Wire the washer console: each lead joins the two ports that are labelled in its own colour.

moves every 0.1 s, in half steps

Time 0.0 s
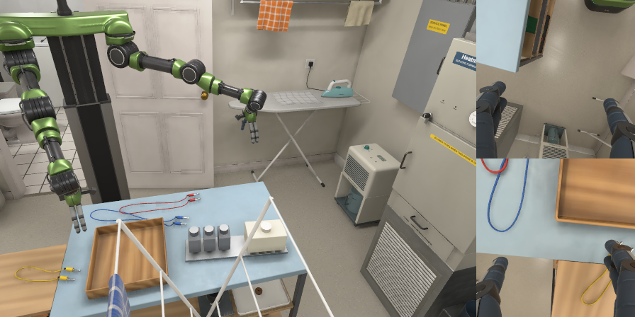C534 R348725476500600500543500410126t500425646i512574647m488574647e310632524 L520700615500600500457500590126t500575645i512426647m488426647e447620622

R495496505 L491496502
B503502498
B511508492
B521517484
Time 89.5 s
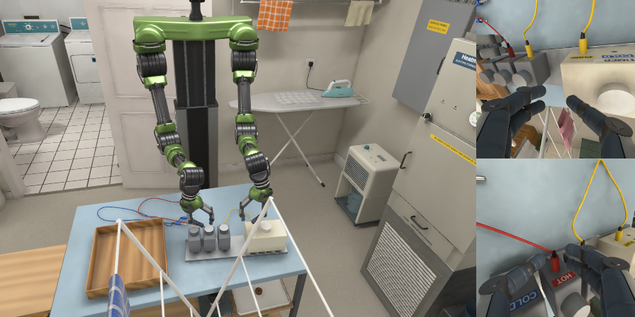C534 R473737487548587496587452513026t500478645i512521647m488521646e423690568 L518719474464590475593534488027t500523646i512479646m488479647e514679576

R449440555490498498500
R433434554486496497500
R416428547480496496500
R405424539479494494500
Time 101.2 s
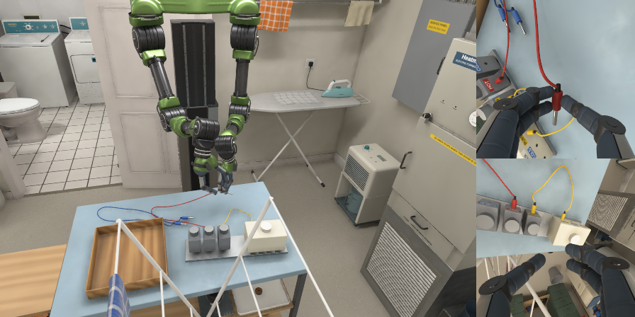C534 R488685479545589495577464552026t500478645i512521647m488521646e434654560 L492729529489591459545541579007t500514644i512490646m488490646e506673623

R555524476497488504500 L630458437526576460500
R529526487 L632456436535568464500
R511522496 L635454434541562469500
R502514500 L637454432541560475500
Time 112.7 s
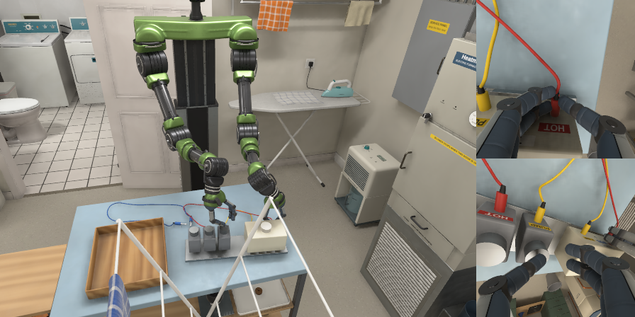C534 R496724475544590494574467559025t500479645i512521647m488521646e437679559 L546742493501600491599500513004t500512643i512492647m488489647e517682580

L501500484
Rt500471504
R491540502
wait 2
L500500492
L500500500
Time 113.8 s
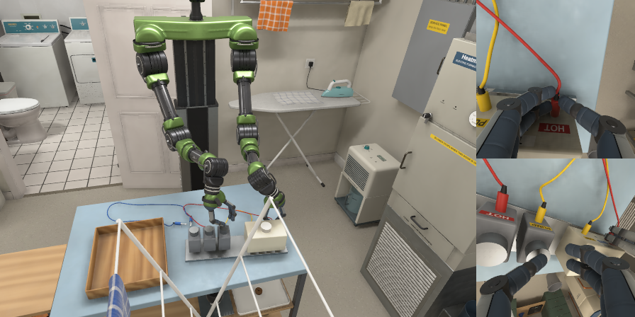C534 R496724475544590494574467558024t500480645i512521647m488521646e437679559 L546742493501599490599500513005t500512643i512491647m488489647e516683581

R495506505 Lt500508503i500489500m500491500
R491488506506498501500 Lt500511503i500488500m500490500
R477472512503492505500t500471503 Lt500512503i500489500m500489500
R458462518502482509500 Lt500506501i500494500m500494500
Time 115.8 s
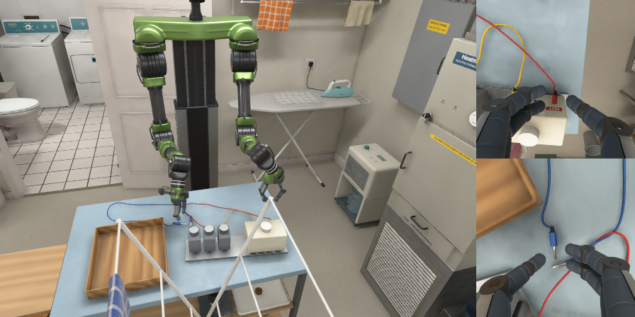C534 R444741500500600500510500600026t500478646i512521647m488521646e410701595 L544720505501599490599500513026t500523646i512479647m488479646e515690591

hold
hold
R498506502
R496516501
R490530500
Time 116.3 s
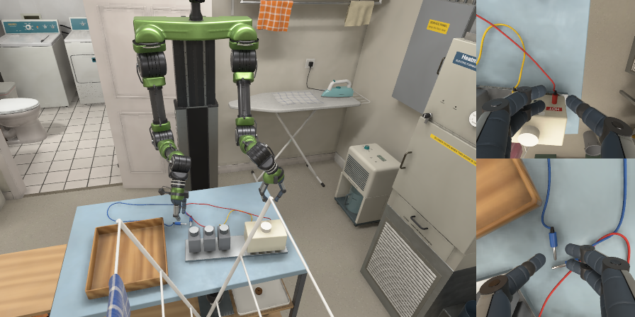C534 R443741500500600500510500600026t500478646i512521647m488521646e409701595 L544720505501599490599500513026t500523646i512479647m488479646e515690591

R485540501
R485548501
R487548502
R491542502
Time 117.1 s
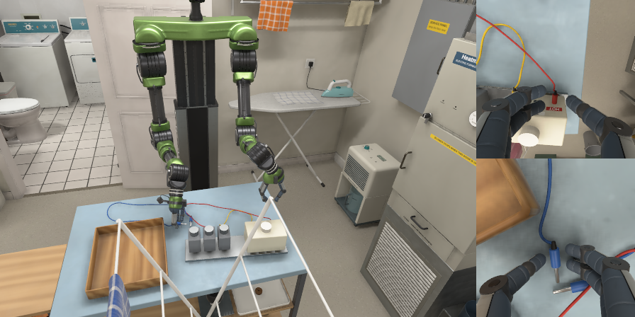C534 R441753499500600499510501600026t500478646i512521647m488521646e408702597 L544720505501599490599500513026t500523646i512479647m488479646e515690591

hold
hold
Rt500504500i500496500m500496500
Rt500505500i500495500
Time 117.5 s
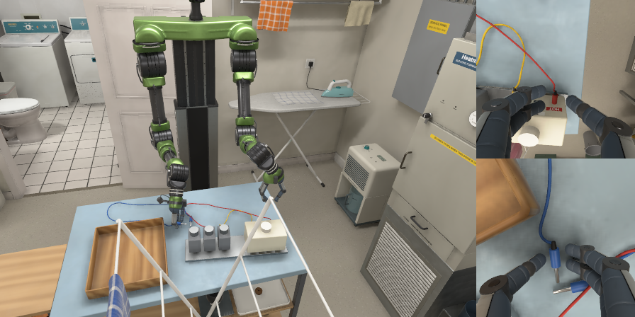C534 R441753499500600499510501600024t500479646i512520646m488520646e408702597 L544720506501599490599500513026t500523646i512479647m488479646e515690591

Rm500496500
R499506504502500498500t500506500i500495500m500495500
Rt500506500i500495500
Ri500495500m500496500
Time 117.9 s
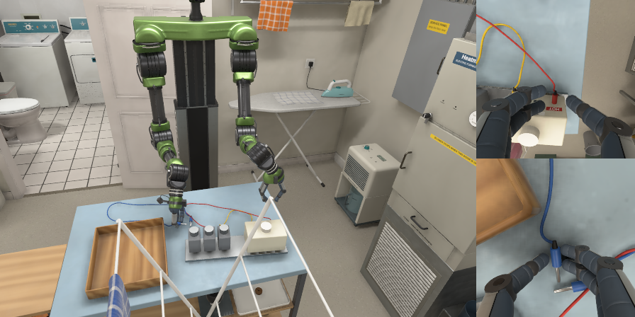C534 R441753499500600499510501600014t500483646i512514647m488515646e408702597 L544720505501599490599500513026t500523646i512479647m488479646e515690591

Rt500506500i500495500m500495500
Rt500506500i500495500
Rt500501499i500499500m500495500
Rt500506497i500497498m500497498
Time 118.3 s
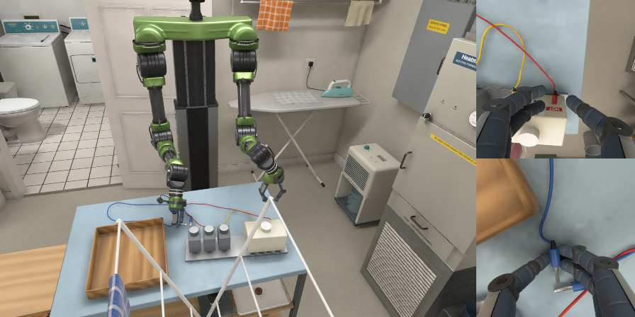C534 R441753499500600499510501600010t500484646i512512647m488512647e408702597 L544720506501599490599500513026t500523646i512479647m488479646e515690591

Rt500513494i500491496m500492496
R499506506t500521491i500486494m500487494
Rt500521491i500485494m500486494
hold
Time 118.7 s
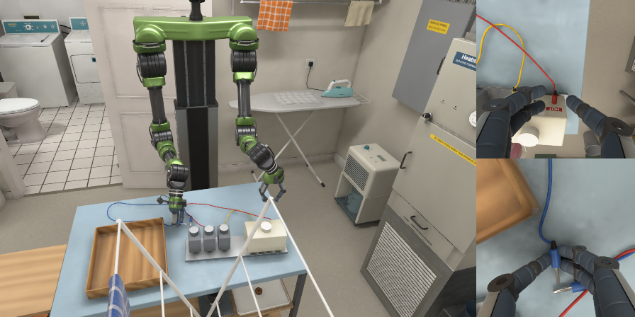C534 R441753499500600499510501600007t500487645i512511646m488512646e408702597 L544720505501599490599500513026t500523646i512479647m488479646e515690591

Rt500519491
Ri500485493
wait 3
R499498506
R499490506
R499476504
R500462502
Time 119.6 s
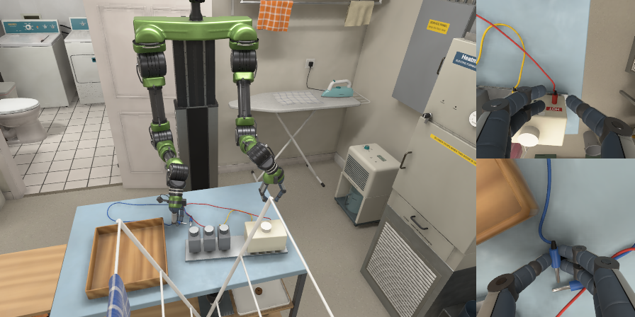C534 R441751500500600500510500600007t500487645i512511646m488512646e408702597 L544720505501599490599500513026t500523646i512479647m488479646e515690591

R500452502
R500450502
R500456502
R500468502
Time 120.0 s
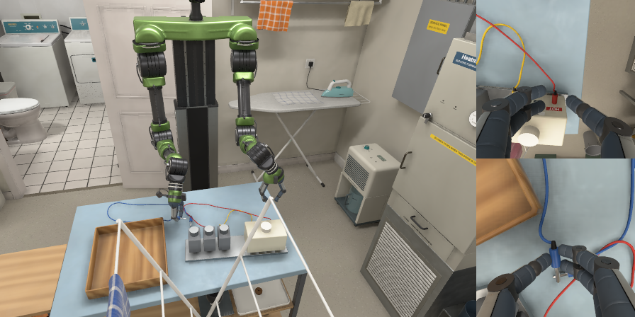C534 R441744500501600500510500600007t500487645i512511646m488512646e408701596 L544720505501599490599500513026t500523646i512479647m488479646e515690591

R500480502
hold
Rt500518491m500485493
hold
hold
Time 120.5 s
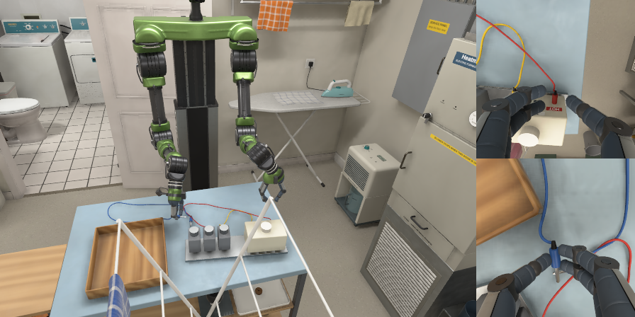C534 R441742500500600500510500600007t500487645i512511646m488512646e409701596 L544720505501599490599500513026t500523646i512479647m488479646e515690591

R502498500502506500500 L489496496500502502500
R506498499504516499500 L474494489497506504500
R513496498511532498500 L448492472495512507500
R519494497515546495500 L426488459491520513500
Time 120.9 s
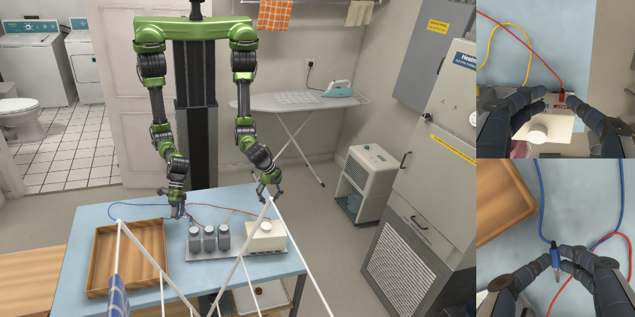C534 R442742500501600503520497598007t500487645i512511646m488512646e410701594 L539719503498599488600503509026t500523646i512479647m488479646e514689590

R525492497522562492500 L401486442488526518500
R529492495525572488500 L384482433488530522500
R533490496525580484500 L373480427487532524500
R533490496526582483500 L371480427489534526500
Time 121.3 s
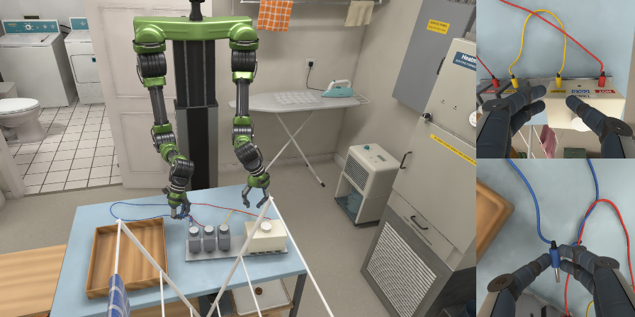C534 R447741499512598514555482582007t500487645i512511646m488512646e414698584 L521717492485597484599514493026t500523646i512479647m488479646e511687586

R531490496522582480500 L370480424489534526500
R531490498521582477500 L371480427489534526500
R531490498517582475500 L377486430491532525500
R531490498515580474500 L388494436491528525500
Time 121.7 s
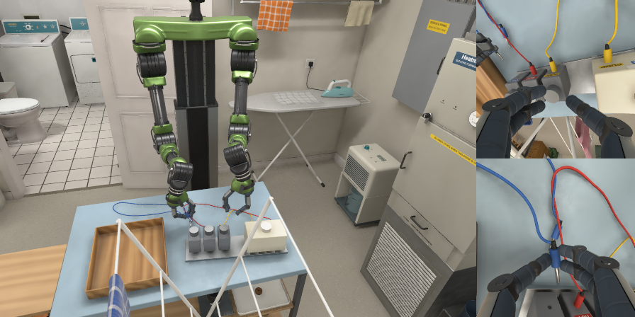C534 R453740498531594515581465547007t500487645i512511646m488512646e416696577 L500714479468593483593527474026t500523646i512479647m488479646e506681578

R530496493513574476500 L412506449494522519500
R527500485510564480500 L436516463495516515500
R521508474505548483500 L463522481
R518512469502532488500 L481522492499506506500
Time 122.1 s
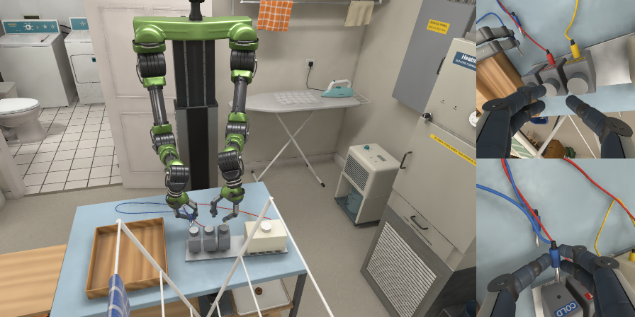C534 R457740495546589506587454515007t500487645i512511646m488512646e416695575 L489717473459590485587534465026t500523646i512479647m488479646e504676573

R512514470 L494516499
R506510477t500517492i500484493
R503506486
R501502494
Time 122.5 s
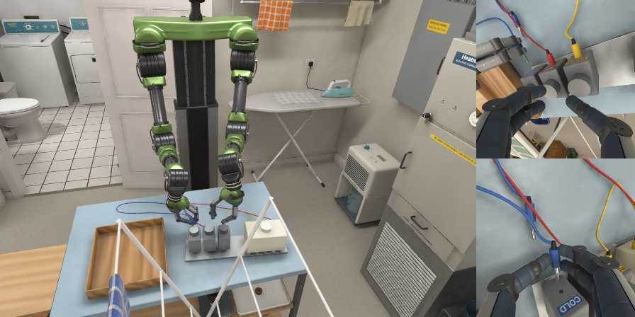C534 R458742491548588504587452511007t500487645i512511646m488512646e417693572 L489718473458590485587535464026t500523646i512479647m488479646e504676573

R500498500500500500500
hold
R500498502
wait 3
R502498502 L504498503
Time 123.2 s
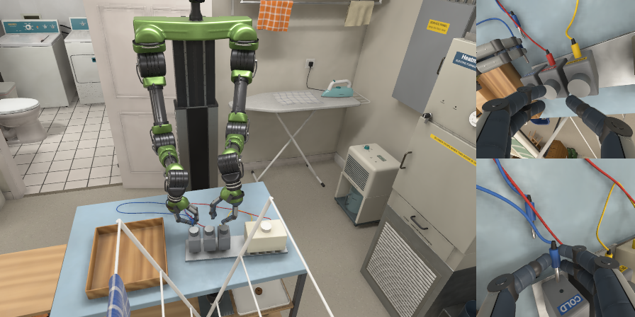C534 R458742491548588504587452511007t500487645i512511646m488512646e417693571 L489718473458590485587535464026t500523646i512479647m488479646e504676573

hold
hold
hold
hold
R505500495 L501500504
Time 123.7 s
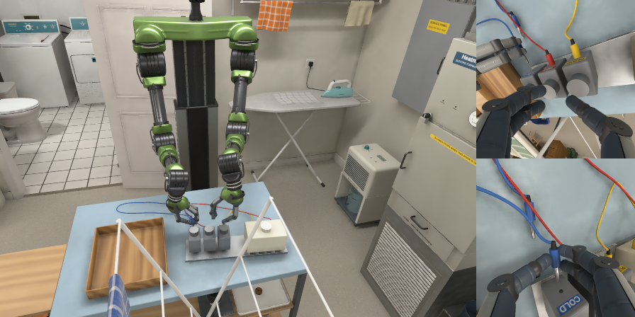C534 R459742491548588504587452511007t500487645i512511646m488512646e417693571 L489718473458590485587535464026t500523646i512479647m488479646e504676573

R509502487498498500500 L501502504
R510502480 L501504504
R508500477498496500500 L502506502
R506500479498498500500 L504506503
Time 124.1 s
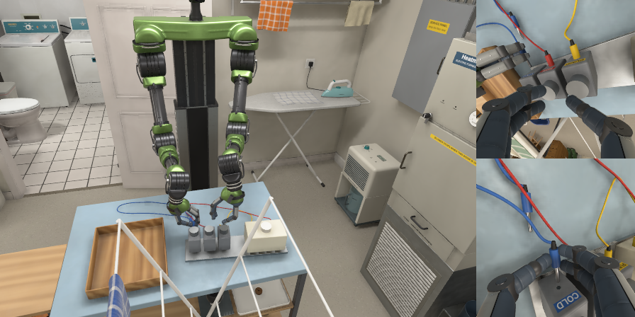C534 R460742488548588504587452512007t500487645i512511646m488512646e418691569 L489719473458590485587535464026t500523646i512479647m488479646e504676573

R503498482 L504506503
R503498484 L504506503
R503498486
R503498484 L502504502
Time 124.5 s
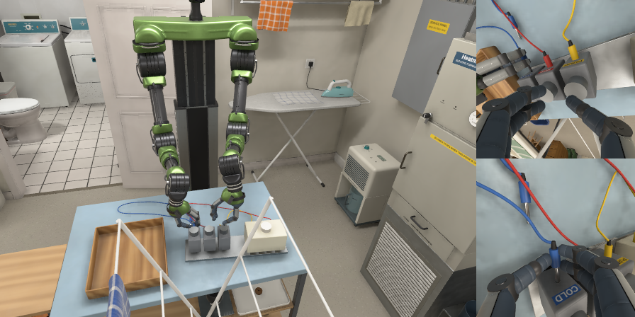C534 R461742485548588504587452513007t500487645i512511646m488512646e419690566 L490720473458590485587535464026t500523646i512479647m488479646e504677573

R503498484t500517493m500484493 L502504502
R503498484 L504506503
R503498486 L503506505
R502498488 L503506505
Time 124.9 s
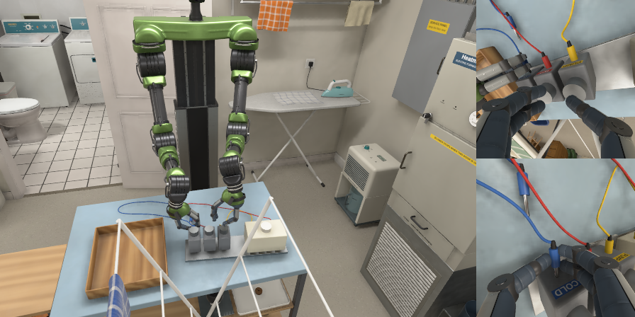C534 R461743482548588505587452513007t500487645i512511646m488511646e420688564 L490721473458590485587535464026t500523646i512479647m488479646e504677574

R502496488 L502506502
hold
hold
hold
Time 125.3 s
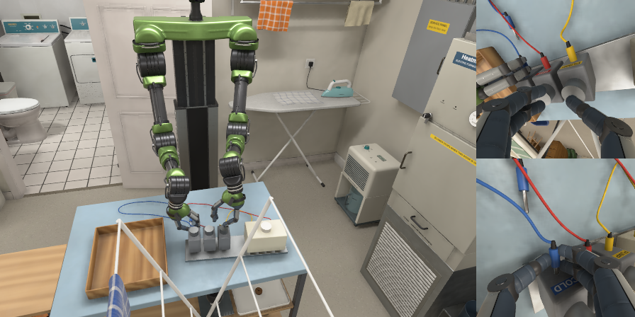C534 R461742481548588505587452512007t500487645i512511646m488511646e420687562 L490722473458590485587535464026t500523646i512479647m488479646e504677574

hold
L501498504
hold
Rt500509497i500492497m500492497 L502502502
R500498498t500499500i500499500m500499500 L500506502
Rt500499500i500502500m500501500 L501512504
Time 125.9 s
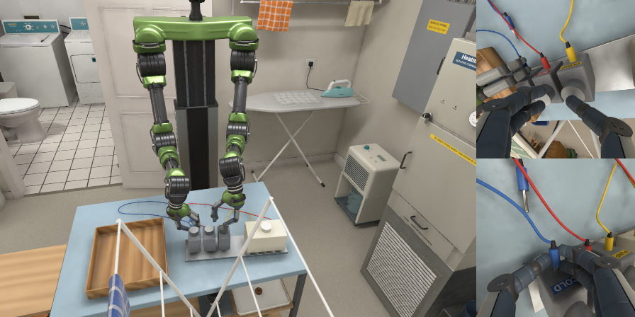C534 R461742481548588504587452513009t500486645i512511646m488512646e420687562 L490723473458590485587535464026t500523646i512479647m488479646e504677574

Rt500498500i500503500m500503500 L501518506
R501500504498502500500t500497500i500504500m500504500 L500522508
R500500512494504499500t500497500m500504500 L500528510
R501502518490506498500 L498532512
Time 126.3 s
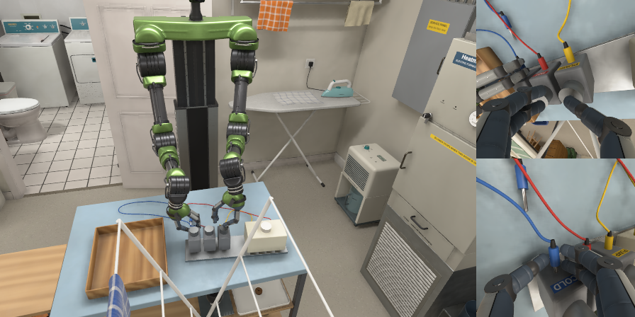C534 R461742481548588503587452512016t500482646i512515646m488515646e420688563 L491724473459590484587534464022t500519644i512479647m488479646e505678574

R500502522488506498500i500503500m500502500 L497534514502500500500t500504502
R499502518490506498500t500499500m500502500 Lt500507503
L495530513t500510504
R499500506 Lt500512505
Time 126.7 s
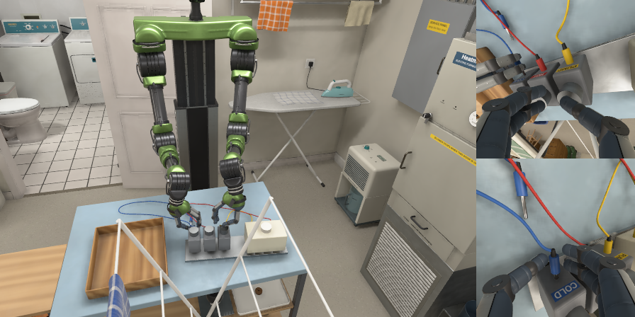C534 R461743484549587497587452512019t500481646i512518646m488518646e418691568 L491725473459590483587533463018t500514642i512479647m488479646e505678575

Ri500501500 Lt500514506
Rt500505500i500495500m500496500 Lt500516506
Lt500517506
Rt500505500m500496500 Lt500518506
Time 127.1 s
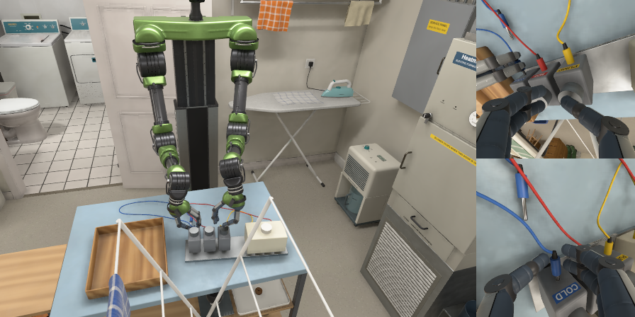C534 R461743484549587496587452512014t500484646i512515647m488516646e418691569 L491724473459590482587532463020t500516643i512479647m488479646e504678575

Rt500506500i500495500m500496500 Lt500519506
Rt500506500i500495500m500496500 Lt500520505
Rt500501500i500495500m500501500 Lt500520505
Ri500495500 Lt500521505
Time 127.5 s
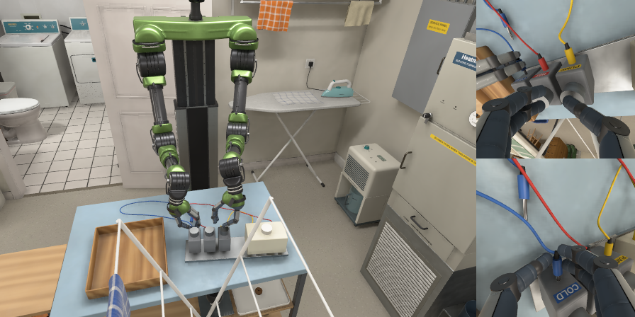C534 R461743484549587496587452512008t500487646i512511647m488515647e418691569 L491724473459590482587532463022t500518644i512479647m488479646e504678575

Rt500515493i500490496m500488496
Rt500528484i500481490m500478490 Lt500521505
Rt500530482i500479488m500476489
Rt500525485i500481490m500479490 Lt500521504
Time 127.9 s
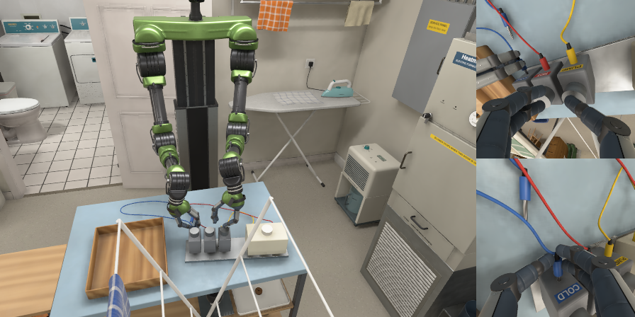C534 R461743484549587496587452512003t500491644i512509646m488514646e418691569 L491723472460590481587532463025t500521646i512479647m488479646e504678575

Rt500524486
Rt500518490i500490495
Rt500519489i500490495m500478490
Ri500490494
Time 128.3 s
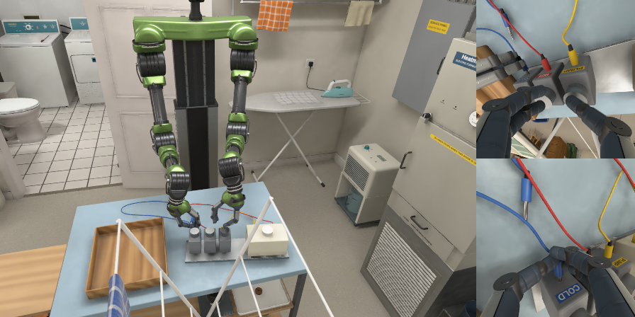C534 R461743484549587496587452512000t500496642i512501643m488514647e418691569 L490723472460590481587531462026t500522646i512479647m488479646e504678575

Rt500520488i500489494m500477489 Lt500519503
R500500500t500521487i500488493m500476489
R500500498
R501500496t500522486i500487492m500474488 L500542522
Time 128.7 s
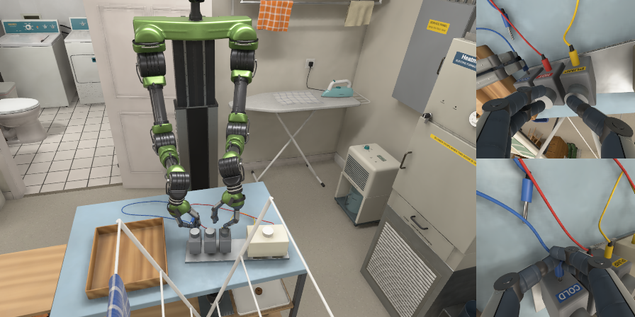C534 R461743484549587496587452512000t500496642i512501643m488514647e418691568 L491723472460590481587531462027t500523646i512479647m488479646e504678575

R501500494 Lt500517503
R501502492t500523485i500486492m500473487
R502502490
R502502490t500524484i500485491m500472486
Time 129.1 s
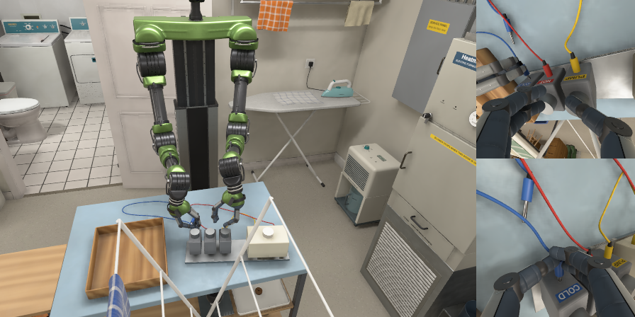C534 R461742483549587496587452512000t500497642i512500642m488514647e419691567 L491725474460590482587532463026t500522645i512479647m488479646e504679576

R502500490
R500498490t500525483i500485491m500471486 Lt500501500
R500498490t500526482i500484490m500470485 Lt500499500
Lt500497500
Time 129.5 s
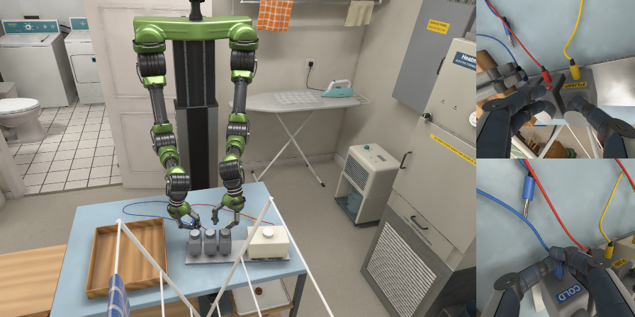C534 R461743482549587497587452512000t500497642i512500642m488514647e419690566 L491728475459590484587533464035t500531647i512479647m488479646e504679576

R502500490 Lt500495499
R502500490 Lt500495499
R502498490 Lt500495499
R502498490 Lt500496499
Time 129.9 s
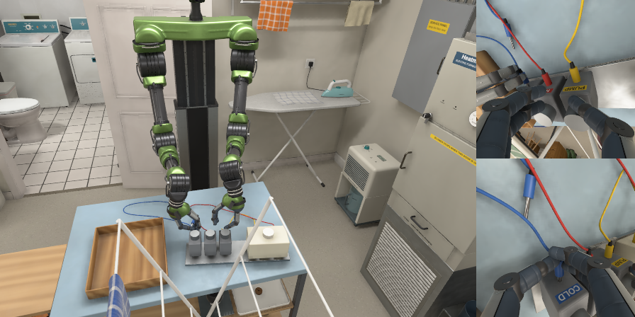C534 R461743481549587497587452512000t500497642i512500642m488514647e419690565 L491728475459590485587534464029t500525646i512479647m488479646e504679576

R502498490 Lt500497499
R502500490
R502500490
hold
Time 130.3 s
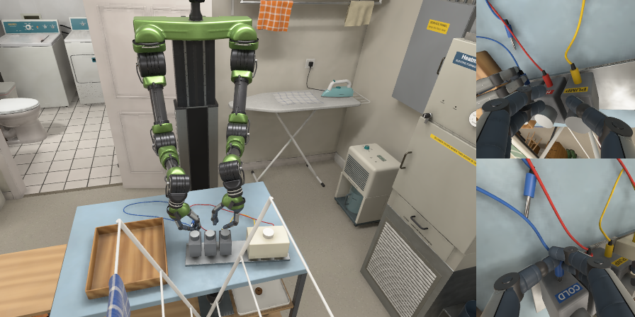C534 R461743480549587497587452512000t500497642i512500642m488514647e419689565 L490728475459590485587534464026t500522645i512479647m488479646e504679576

hold
hold
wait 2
L500502498
hold
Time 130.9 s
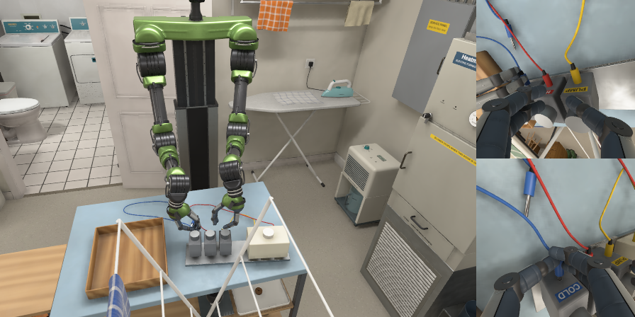C534 R461743480549587497587452513000t500497642i512500642m488514647e419689564 L490728475458590485587534464026t500522645i512479647m488479646e504679576

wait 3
R501500492
R502500490
R501500494
R502500498
L502494500
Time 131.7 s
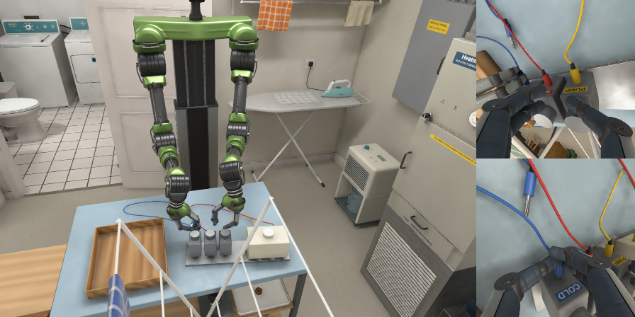C534 R461743480549587497587452513000t500497642i512500642m488514647e419689564 L490729475459590485587534464026t500522645i512479647m488479646e504678575

R502500500t500520487i500488493m500477489 L502486500
Rt500507496i500496498m500492497 L502476500
Rt500499500i500501500m500501500 L502470502
Rt500498500i500502500m500502500 L502470500
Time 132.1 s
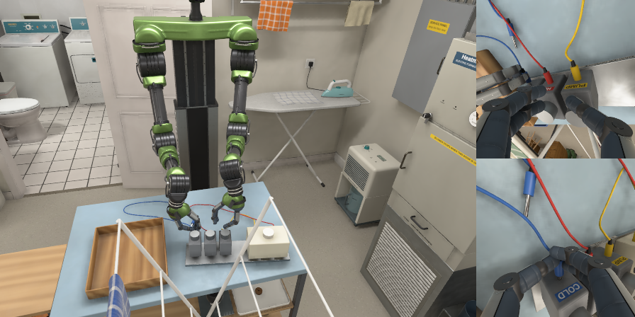C534 R461743480549587497587452512000t500496642i512501643m488515647e419689565 L491726474459590485587534464026t500522645i512479647m488479646e505678575

R500500500t500496500i500502499m500503500 L502474500
Rt500496500i500504500m500504500 L502484500
Rt500488502i500514502m500509499 L502490502
R500494502t500487504i500517504m500509500
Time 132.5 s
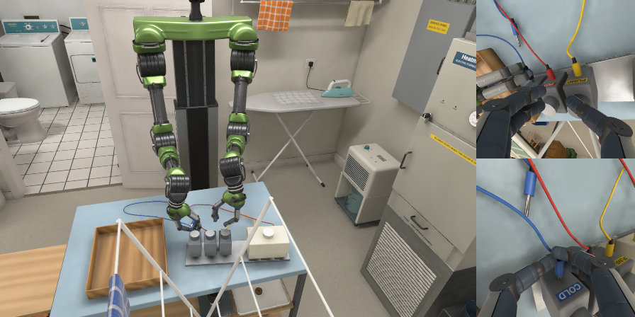C534 R461743480549587497587452512001t500493642i512503642m488519647e419689565 L491723474459590485587534464026t500522645i512479647m488479646e505678575

R497486506t500488503i500520505m500504500
R491476515t500493502i500519505m500498500
R485468526t500496501i500508502m500496500
R482464539i500501500
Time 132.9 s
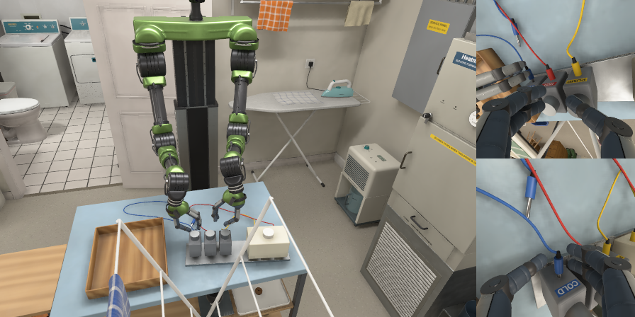C534 R460740481549587496587452512027t500480645i512524647m488523646e418690567 L491723474458590485587534464026t500522645i512479647m488479646e505678575

R483462546i500497499
R487470546t500499500
R493478539i500498500
hold
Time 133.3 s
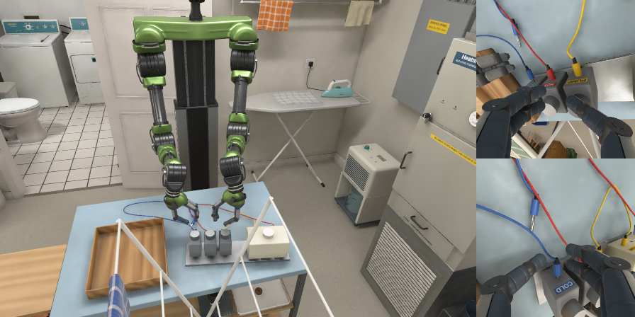C534 R458735488549587496587452512026t500478645i512522646m488521646e416693572 L491723474458590485587534464026t500522645i512479647m488479646e505678575

R500494512
hold
hold
hold
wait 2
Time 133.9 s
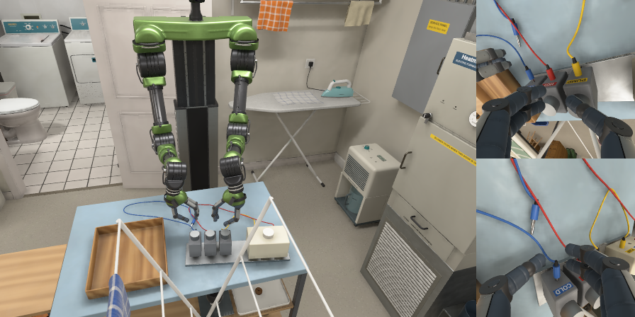C534 R458734489549587496587452512026t500478645i512521647m488521646e416694573 L491723474459590485587534464026t500522645i512479647m488479646e505678575

L499498504
L499496506
hold
hold
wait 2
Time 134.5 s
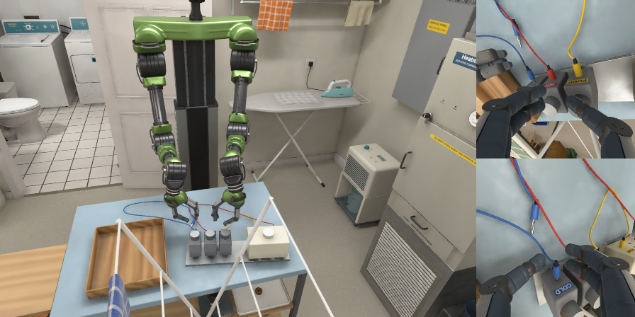C534 R458734489549587496587452512026t500478645i512521647m488521646e416694573 L491722475459590485587534464026t500522645i512479647m488479646e505678575

R501500492502500500500 L502496500499504496500
R504502478504500501500 L503494496498512489500
R506502460508498501500 L504488491496524479500
R508504449512498502500 L503484484492534468500
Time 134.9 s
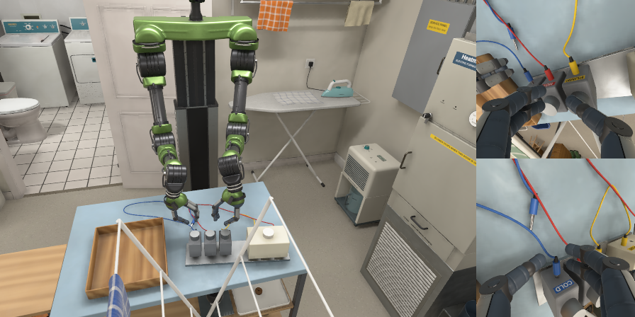C534 R458735485549587499587452511026t500478645i512521647m488521646e417692570 L491722474464592487586528457026t500522645i512479647m488479646e504678575

R508502449512498502500 L504478480488546457500
R506502456510500502500 L504476478483554450500
R503500474506500501500 L506474477478558447500
L508474479473560448500
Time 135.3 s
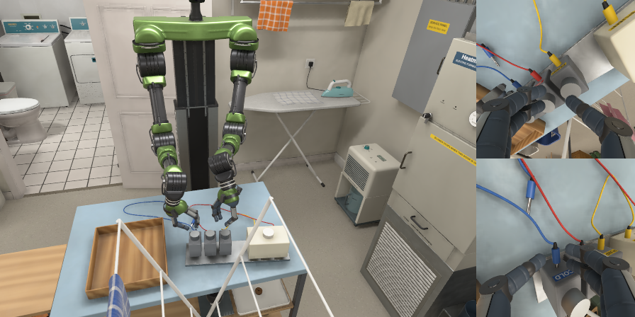C534 R459736478548588504587452509026t500478645i512521647m488521646e420686560 L493718470485598486573501432026t500522645i512479647m488479646e500677574

L508474479469560449500
L508474479464560452500
R502498502 L510476480460560456500
L512476480457558459500
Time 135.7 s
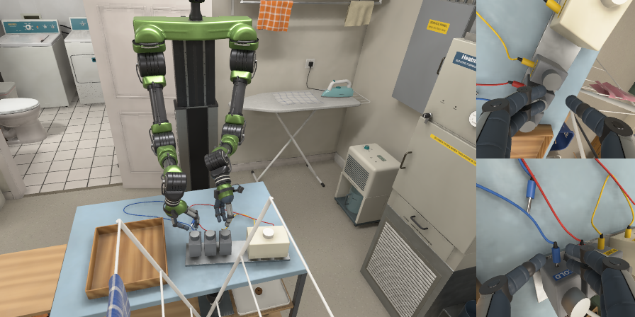C534 R459736478548588504587452509026t500478645i512521647m488521646e420685559 L494714465503595468543470415026t500522645i512479647m488479646e499683581

L512484482456556465500
L511492484459550472500
L509506487467540480500
L508516491476528485500
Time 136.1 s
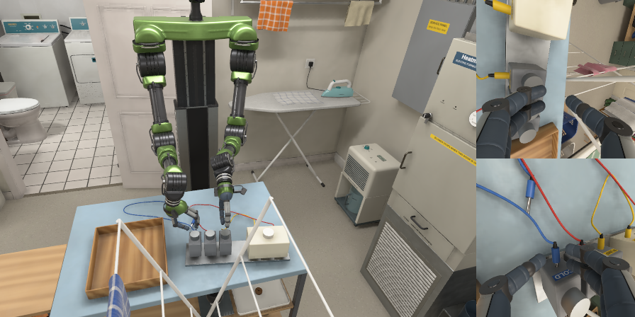C534 R459736478548588504587452509026t500478645i512521647m488521646e420685559 L496713462506585448514447416026t500522645i512479647m488479646e502689590

L503522496485516493500
L502524500
R502502502 L500518502
R506508503 L500516502
